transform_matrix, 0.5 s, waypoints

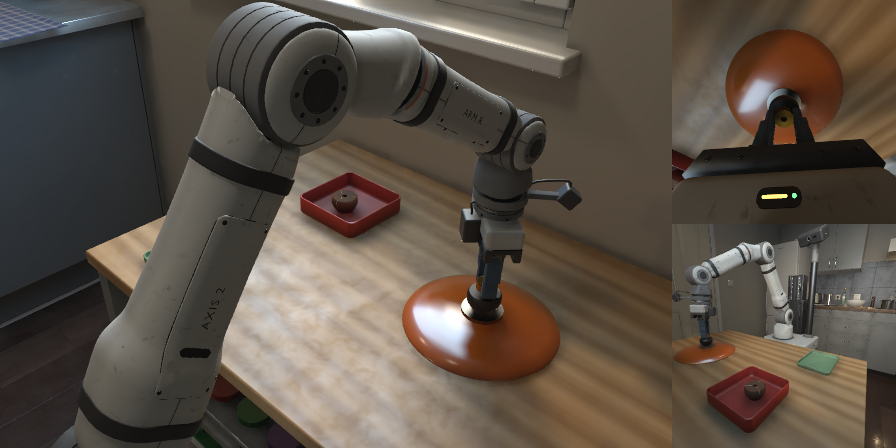R 599 -55 839, 1 0 -100, -72 -69 -1, 25. Base. Camera -74 -399 1404, 61 58 -54, 69 -73 0
matrix: 0.690 -0.724 0.008 0.599 -0.724 -0.690 -0.001 -0.055 0.007 -0.005 -1.000 0.839; gripper: 0.025
base: 0.000 0.000 0.000

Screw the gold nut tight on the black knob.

matrix: -0.375 -0.927 0.009 0.600 -0.927 0.375 0.000 -0.054 -0.003 -0.008 -1.000 0.839; gripper: 0.015
